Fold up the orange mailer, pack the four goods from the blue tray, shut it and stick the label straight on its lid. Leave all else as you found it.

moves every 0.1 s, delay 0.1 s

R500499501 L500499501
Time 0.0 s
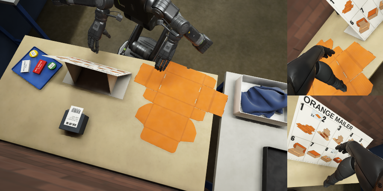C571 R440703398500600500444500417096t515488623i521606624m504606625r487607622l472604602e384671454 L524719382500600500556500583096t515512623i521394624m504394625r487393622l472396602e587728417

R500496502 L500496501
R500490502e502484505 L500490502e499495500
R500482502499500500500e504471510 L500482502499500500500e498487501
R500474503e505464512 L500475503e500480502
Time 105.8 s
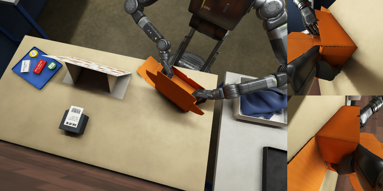C571 R525750361452563439579500439000t513539624i522552625m505550624r488550620l473551609e481704464 L574751327463580454578500438005t521462622i522443624m504442623r488441621l472442609e681695351

L501526497t499494498i499503499m500501500r500501500l500500499
Lt500501500i500499500m500499500r500499500l500499500
hold
Rt503536480r500496498 Lt499499500
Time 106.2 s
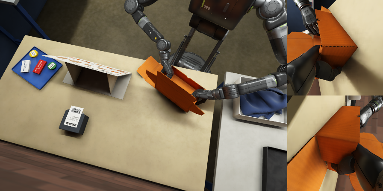C571 R525750361452563439579500438000t513539624i522551625m505550624r488550620l473551609e481704464 L573751327462580454578501438007t522464623i522442624m504441623r488441621l472441609e681695351

L503526498
hold
L504524498t499500499i500497500m500497500r500497500l500497500
L503515498t497506500i500492500m500493501r500492500l500491500
L503505499t496505500i499495500m500495501r500495500l500492500
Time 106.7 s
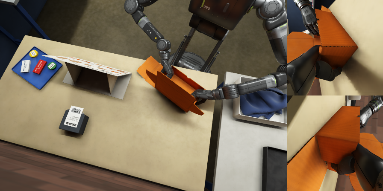C571 R525750361452563439579500438000t513539624i522551625m505550624r488550620l473551609e481704464 L573751327462580453578501438009t521465623i522441624m504440623r488440621l472440609e681696351

L502494499498502502500t496509501i499492501m500492501r500492500l500491500
L500483499503501498500t497507501m500495501l500494500
L498474500508501495500
L497470501512501491500t498504501i500498500m500498501r500498500l500497500e488485487
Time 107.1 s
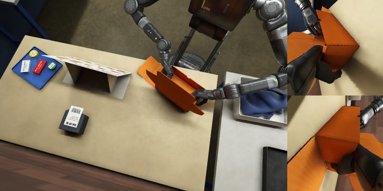C571 R526750361452563439579500439000t514539624i522552625m505550624r488550620l473551609e481704465 L574748326464582455578500437028t517474624i521430625m504431625r488431621l472429610e681694350

L498470502514501489500t499503500i500498499m500497500r500497500l500497500e484484485
L499470504515500488500t499503500i500498500
L500472507515500488500t500506500i500495500m500494500r500495500l500495500
L498473509514500488500t500503500i500497500m500497500r500497500l500497500
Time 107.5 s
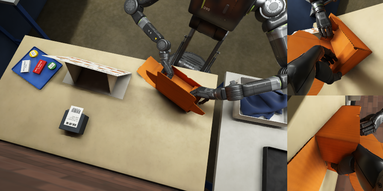C571 R526750361453563438579500439000t513539624i522551625m505550624r488550620l473551609e481705465 L574736328476593472577501437035t515478624i521427625m504428625r488428621l472426610e675688345

L491480514513500489500t500508500i500494500m500493500r500493500l500493500
L482487519512500489500t500503500i500499500m500498500r500498500l500498500
L473496525511500490500t500507500i500494500m500493500r500493500l500494500
L470502525509500492500t500510500i500490500m500490500r500490500l500490499
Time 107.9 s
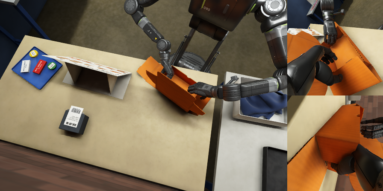C571 R526750361453563438579500439000t514539624i522551625m505550624r488550620l473551609e481705465 L571727334492599492577501437048t515485624i521422625m504422625r488422621l473419610e665685340

L479503517t500512500i500488500m500488500r500488500l500488498
Lt500508500
L500499501500500500500l500498499
hold
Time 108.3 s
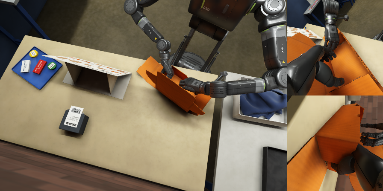C571 R526750361453563438579500439000t513539624i522551625m505550624r488550620l473551609e481705465 L562728342500600500577500437071t515496624i521410625m504410625r488410621l473408608e654686338

hold
L499500500l500501501
L501498499500500501500
Rt504537479i497479489m500486491 L510490492502500507500l500501500
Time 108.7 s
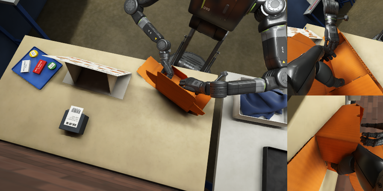C571 R526750361453563438579500439000t513539624i522551625m505550624r488550620l473551609e481705465 L563728342499600500577501436073t515497624i521409625m504410625r488409621l472408608e655686338

L520480485503500513500l500499500e533497505
L526476481503500516500e539496508
L526477481504501517500t500501500i500499500m500498500r500498500l500498499e536499510
L524485483506502516500e528504510
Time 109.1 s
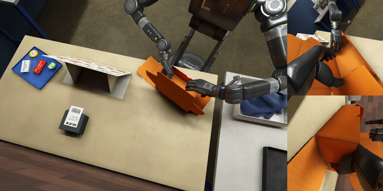C571 R526750361453563438579500439000t514539623i521552625m505550624r488550620l473551609e481704465 L571720335481598503575517437073t515497624i521409625m504409625r488409621l472407608e666685340

L522492483508502514500t500503500i500498500m500498500r500497500l500498499
L520499484509502513500i500497500m500498500l500499500
L520504485510502513500r500498500
L518507487511502512500t500503500i500497500m500497500r500497500l500498499
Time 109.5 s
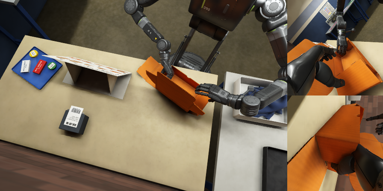C571 R526750361453563438579500439000t513539623i521552625m505550624r488550620l473551609e481704465 L580717329460590515567540438078t515500624i521407625m504407625r488406621l473405607e676688345

L516511488511502512500r500498500
L511523492510502511500
L506536496508502510500
L501545500508502509500e484524506
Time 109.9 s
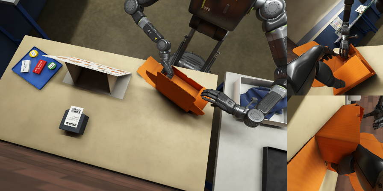C571 R526750361453563438579500439000t513539623i521552625m505550624r488550620l473551609e481704465 L586724325445578529557560444083t515502624i521404625m503404625r488404621l473407608e677695348

L498545502507502508500e479523505
L495526504504501505500e486515503
L492503506t500499500
L491492507i500501500
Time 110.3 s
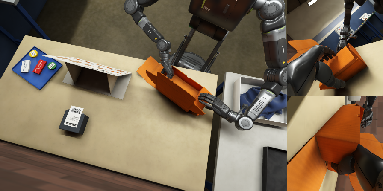C571 R526750361453563438579500439000t513539623i521552625m505550624r488550620l473551609e481704465 L584737326438569537548571448083t515502624i521404625m504404625r488404621l473407608e670704350

L491490507t500497500i500502500m500503500r500503500l499499500
L491491507t500495500m501502500
L491492507t500486501i500507501m501504500r500506500l499501501
L490493507t501473500i499513501m500506500
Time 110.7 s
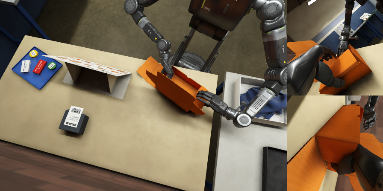C571 R526750361453563438579500439000t513539623i521552625m505550624r488550620l473551609e481704465 L581734329438570536549570448078t515499624i521406625m504406625r488407621l473406608e671704351

L490495507t502470498i499515501m500508500
L489497508t502468495i499515500m500508500
L489498508t501485497i500506500m500503500
Lt499519501i501498499m500505500r500509500l500509501
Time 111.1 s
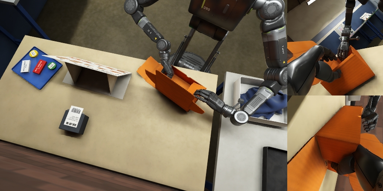C571 R525750361453563438579500439000t514539623i521552625m505550624r488549620l473551609e481704465 L577732332439570536549570448033t516467623i520424627m504415625r488410621l472408608e670704351

L495500504t499522502i501499499m500508500r500513500l500513501
L496503502495499496500t499521500i501499499m500506500r500509500l500509500
L497504501489498492500t499506500i500502500m500501500r500501500l500500499
L498504501487497490500t500500499i500501500m499500500r500503500l500502500e511485495
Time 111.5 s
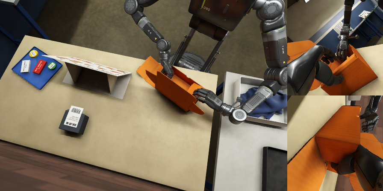C571 R525750361453563438579500439000t514540623i521552625m505550624r488549620l473551609e481704465 L575733333441574532552565445052t515490624i521423625m504422625r488421621l473420609e670704351

L497506501487497490500t500489500i500504500m500502500r500507500l500507500
L497506500486497490500
L497506501486497490500t500491500i500504500m500503500r500505500l500505500
L497505502485496494500t500493499i500504499m500503499r500504500l500504500
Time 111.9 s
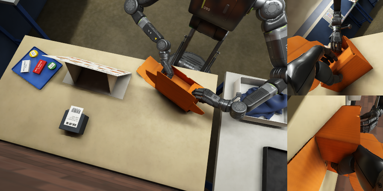C571 R525750361453563438579500439000t514540623i521552625m505550624r488549620l473551609e481704465 L575736332452587513563544436042t515482624i521427626m504423625r488427621l473426609e674698349

L498506503484496497500i500504499m500504499r500504500l500504500
L500506504483496499500t500495499i500504499r500504500
L500506504484497500500i500504500m500503500l500502500
L499503502491498501500r500502500l500502500
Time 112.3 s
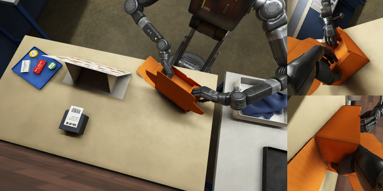C571 R525750361453563438579500439000t514540623i521552625m505550624r488549620l473551609e481704465 L575739332457589489569525432034t515478623i521430625m504427624r488432621l473430609e679695349

L499501501t501496500i500503500m500502500
Lt501494500i500503499m500502500r500502500l500502500
Lt501493499i499504499m500503500l500502500
Lt501491499i499505499m500503500r500502500l500502500
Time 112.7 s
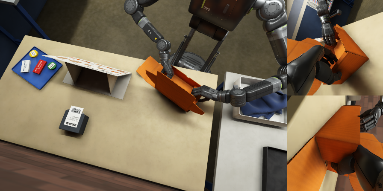C571 R525750361453563438579500439000t514540623i521552625m505550624r488549620l473551609e481704465 L575739332456588484570523432030t515476624i521432625m504430624r488434621l473432609e681694350

Lt501490498i500506499m500503500r500502500l500502500
Ll500502500
L498501500t501495499i500503500
L496506498499500498500t500499500i499500500m500499500l500499500
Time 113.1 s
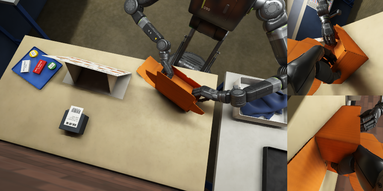C571 R525750361453563438579500439000t514540623i521552625m505550624r488549620l473551609e481704465 L575740332456589484570523432024t515473623i521435624m504433624r488436621l473434609e681694350

L493511495499499496500t500501500i499499500r500499500
L492515493499498495500t500503500i500498500m500498500r500498500l500498500
L493516492499498495500t500501500i501500500m500499500r500499500l500499500
L495516495501498493500t500501500i501500500m500499500r500499500
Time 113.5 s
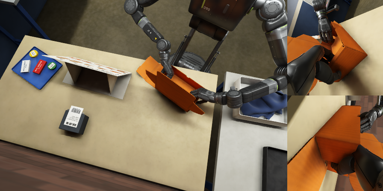C571 R525750361453563438579500439000t514540623i521552625m505550624r488549620l473551609e481704465 L573745330461591483572518433028t515475623i520433625m504432624r488435621l473433609e678696349

L498516497502498490500t500499501i500498500m500501500r500497500l500497500e487497493
L500513498502498489500t500498500i500501500m500500501r500501500l500501500
L502511498502498490500t501489498i500506499m500502500
L502508498502498493500t502477493i500513497m500505498
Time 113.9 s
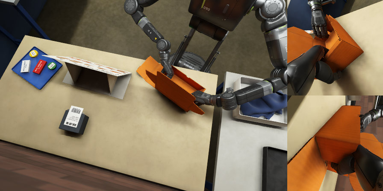C571 R525750361453563438579500439000t514540623i521552625m505550624r488549620l473551609e481704465 L573751329474595485575510435027t515473624i521432625m504432625r488434621l473432609e672696347

L503505497t504467486i499519494m500509497
Lt504471486i499517494m500508497
Lt504474487i499516494m500508498r500502500l500502500
Lm501507498r500505500l500505500
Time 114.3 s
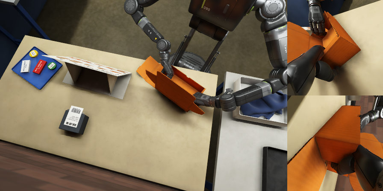C571 R525750361452563438579500439000t514540623i521552625m505550624r488549620l473551609e481704465 L574753328479597485577507437004t516459620i520441623m504439623r488436621l473434609e670695346

Lt504474487i500518493m501507498l500505500
Lt504472486i500519493m501508498r500505500l500505500
Lt504471485i499520492m500509497r500505498
Lt504471484r500506498
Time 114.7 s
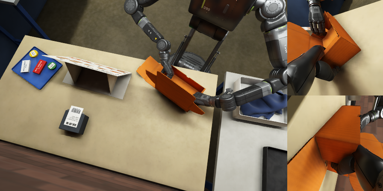C571 R525750361453563438579500439000t514540623i521552625m505550624r488549620l473551609e481704465 L574753328479597485577507436003t516459621i522441624m505440624r488440622l473439609e670695346

Lt504470483
hold
hold
L499499501493500504500
L500498502487499508500
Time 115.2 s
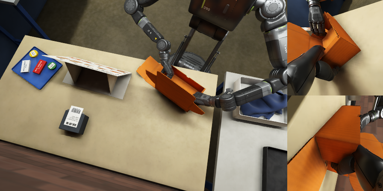C571 R525750361452563438579500439000t514540623i521552625m505550624r488549620l473551609e481704465 L574753328479596485577507436003t515459621i519442624m504441624r487440622l472439609e670695346

L501497502484498510500
L500496502483498511500t504472485i501518492l500502500
L500495501483498511500t503475488i501516494
L500496500484499511500t502477489i500514494m500506497r501504499
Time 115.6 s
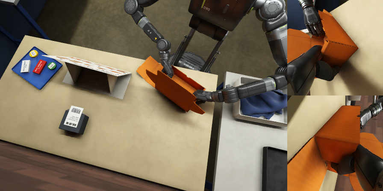C571 R526749361452562438579500439000t513540623i521552625m505550624r488549620l473551609e481704465 L574752328468587463577502437004t517460622i522442624m504441624r487441622l472440609e678695349

L499501499488500509500t499479491i498512496m500505498r501503499
L499506498492500506500t497481492i498510496m500504498l500502500
L499511497494501505500t495483493i498508497m500503499r500502499
L499515497t494485494i499507498m500502499r500501500l500501500
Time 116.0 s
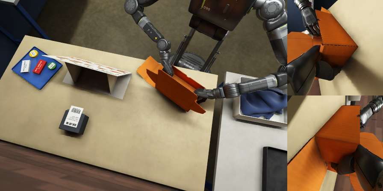C571 R526749361452562438579500439000t513540623i521552625m505551624r488550620l473551609e481705465 L574751328463580453578500438004t520462623i521443624m504442624r488442621l472442609e682695351

L500518497495501504500t497485494r500502499
L501521497l500499500
L501523497t497485494
L502526497t497489496i499505498m500501500
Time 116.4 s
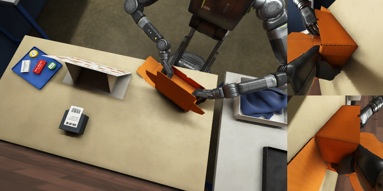C571 R525750361452563438579500439000t513540623i521552625m505551624r488550620l473551609e481704465 L573751328463580453579500438005t521463623i521443624m504442623r488442621l473442609e681696351

L502526497t499496499i500502499r500501500l500501500
Lt500501500i500499500m500499500r500499500l500501500
Li500498500m500499500r500498500l500499500
L503524498i500499500
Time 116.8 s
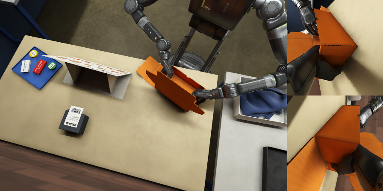C571 R525750361452563439579500439000t513540623i521552625m505551624r488550620l473551609e481704464 L573752327463580452579500438008t520465623i521443624m504442624r488442621l473442609e681696351

hold
hold
L503514498t499506500i500493500m500494500r500493500l500493500
L503503498496502503500t497505501i500495501m500496501r500495500
L501492498499502502500t496510501i500491501m500491501r500491500l500489500
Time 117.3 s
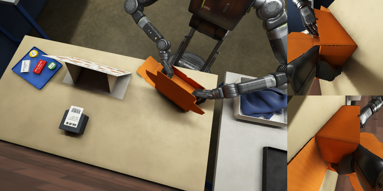C571 R525750361452563438579500439000t513540623i521552625m505551624r488550620l473551609e481704464 L573752327463580452579500438011t521466623i521440624m504440624r488439621l473439610e681696351

L500482498503501499500t496507501i500494501l500492500
L498473500508501494500i500495500m500495501
L498471501512501490500t498501500i500498500l500499500
L498469502515500489500t499503500i500496500m500496500r500497500l500497500
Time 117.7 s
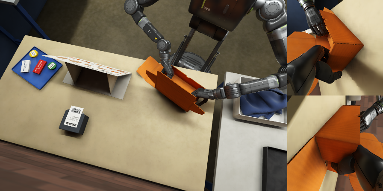C571 R526750361452563438579500439000t514540623i521552625m505551624r488550620l473551609e481705465 L573745327466584457578500437029t516475624i521431625m504431625r488430621l473428610e680693349

L498470504515500488500t499502500i500498500m500498500r500498500l500498500e482485486
L499472507515500488500t499507500i500494500m500494500r500494500l500494500e480484486
L498473510515500488500t500502500i500498500m500498500r500498500l500498500
L491480514514500489500t500507500i500493500m500493500r500494500l500494500
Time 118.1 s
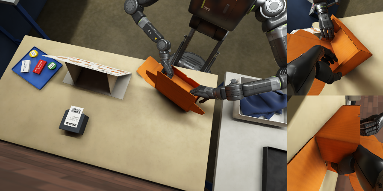C571 R526750361453563438579500439000t514540623i521552625m505551624r488550620l473551609e481704465 L573733329481595477578500437036t515478624i521428625m504428625r488427621l473425610e673687344

L482488519512500490500t500502500i500498500m500498500r500498500l500499500
L474497524510500491500t500507500i500494500m500494500r500493500l500494500
L470501525509500492500t500510500i500490500m500490500r500490500l500490499
L479502516505500495500t500514500i500487500m500487500r500487500l500488498
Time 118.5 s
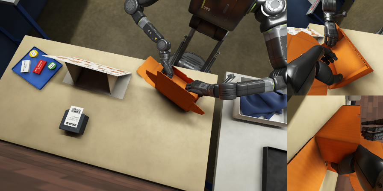C571 R526750361453563438579500439000t514540623i521552625m505551624r488550620l473551609e481704465 L566728339497600497578501437049t515485625i521421625m504421625r488420621l473418610e657687339

Lt500510500
hold
hold
hold
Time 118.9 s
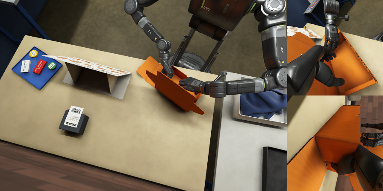C571 R526750361453563438579500439000t514540623i521552625m505551624r488550620l473551609e481704465 L562728342500600500578500437072t515497625i521410625m504410625r488409621l473409608e654687339

hold
R498504501t501523489i499486494m500492495r501497499 L498518501
R498503501t500504499i500498499m500498499r500499500 L498537502
R498501500t500499500i500501500m500501500r500501500l500501500 L498546503
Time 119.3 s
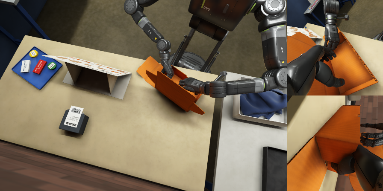C571 R525750361452563438579500439000t514539623i522552625m505551624r488550620l473551609e481704465 L562731342500600500578500437073t515497625i521410625m504410625r488409621l473408608e654688339

R499500500t500499500i499502500m500502500r500502500l500502500 L498543502e498516506
Rt500499500i499502500m500502500r500503500l500503500 L499538502
Rt499498500i499502500m500502500r500503500l500503500 L499530502
R499501501t500493500i500508500m500508500r500509500l499508500 L500523502
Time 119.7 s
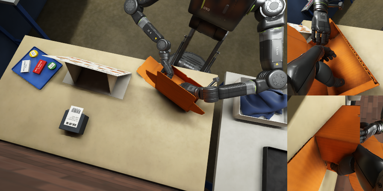C571 R525749361452562438579500439002t514537624i521555626m506553625r488552621l473553608e481705465 L561751343500600500578500437073t515497625i521410625m504410625r488409621l473408608e653697342

Rt500486500i500513500m499514501r500512500l499513501 L500518501
Rt501485500i500512500m499513501 L502515500
R499499500500500500500t501487500r500510501l500510500 Lm500498501
R503485504505501496500t501494500m499503500l500507500e492484494 Lt499497500i499499500
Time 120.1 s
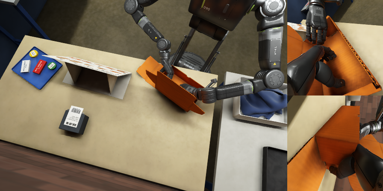C571 R526749362452561437579500439026t514525624i521566626m505566625r488563621l472565609e481705465 L561753343499600500578501437074t515499624i521410625m504411625r488409621l473408608e652698343

R508469509511502491500t500501500i500502500m499502500r500505501l500506500e486471489 Li499498500
R507464511514502489500t500504500 Lt499496500m500497501
R504471510515501488500t500502500i500503500m500503500r500503500l500503500
R500476508515500488500t500501500 Lt499496501m499497501
